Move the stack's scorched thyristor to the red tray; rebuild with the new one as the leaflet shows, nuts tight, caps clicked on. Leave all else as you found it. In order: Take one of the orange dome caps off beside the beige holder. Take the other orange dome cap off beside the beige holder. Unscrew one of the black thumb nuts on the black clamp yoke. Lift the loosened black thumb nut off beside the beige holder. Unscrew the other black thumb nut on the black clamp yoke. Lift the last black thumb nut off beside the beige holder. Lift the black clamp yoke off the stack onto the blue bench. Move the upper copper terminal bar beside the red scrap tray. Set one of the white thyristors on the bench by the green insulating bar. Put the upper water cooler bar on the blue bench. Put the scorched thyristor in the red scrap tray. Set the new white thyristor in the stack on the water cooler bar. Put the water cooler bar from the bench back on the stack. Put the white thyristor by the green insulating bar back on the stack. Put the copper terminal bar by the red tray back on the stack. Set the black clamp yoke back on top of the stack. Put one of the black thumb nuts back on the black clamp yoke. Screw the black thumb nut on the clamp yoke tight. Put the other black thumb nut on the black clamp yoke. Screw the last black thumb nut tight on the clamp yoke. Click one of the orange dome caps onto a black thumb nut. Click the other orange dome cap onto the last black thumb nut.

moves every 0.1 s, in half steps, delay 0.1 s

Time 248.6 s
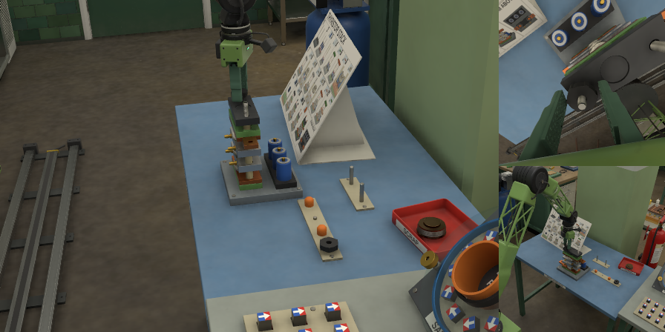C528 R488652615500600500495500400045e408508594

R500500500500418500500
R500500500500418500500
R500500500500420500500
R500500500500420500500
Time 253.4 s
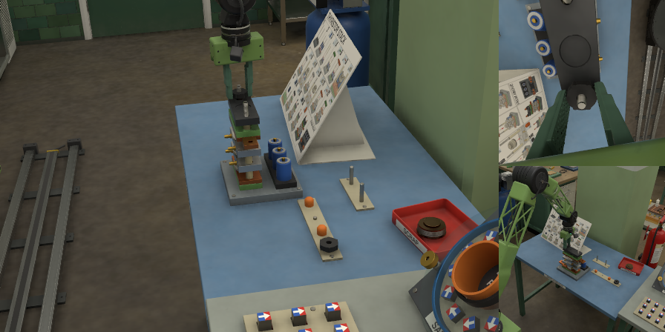C528 R487652616500600500401500487035e408508594

R502500497500582500500
R502500497500582500500
R502500497499582502500
R501500498500574500500
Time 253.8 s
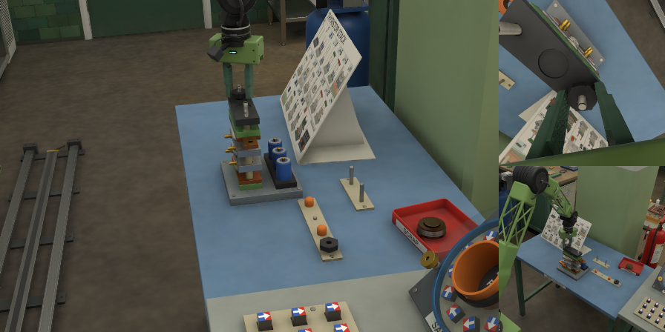C528 R487652615500600500408500539035e408508594

R503500500500562500500
R503500500500546500500
R504500501500534500500
hold
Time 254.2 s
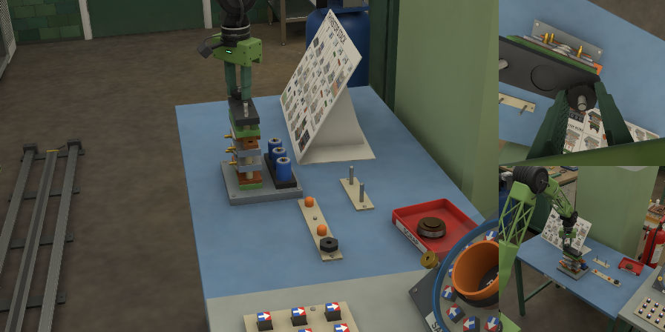C528 R487652616499600500429499570034e408508594

R503500500
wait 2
R503500500498504499511
hold
R501500498500504500500
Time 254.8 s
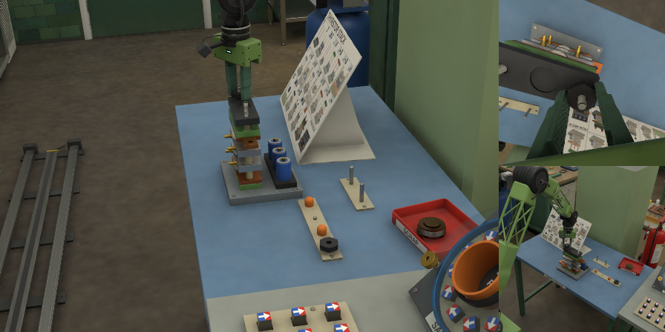C528 R487652616499600500432499574035e408508594

hold
R500486500
R502462501
R501438498500496500500
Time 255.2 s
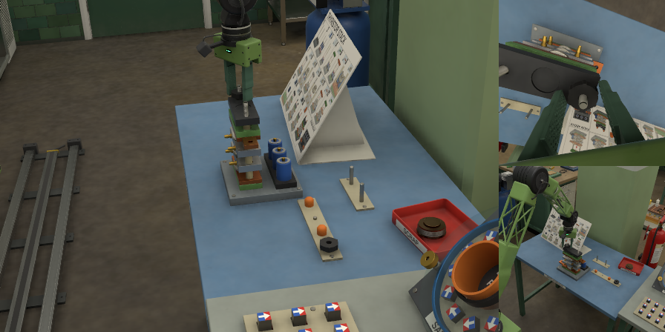C528 R488650615499600500434499575045e406506593

R501422496500492500500
R508428481500486500500
R520452458500476500500
R534482434500468500500
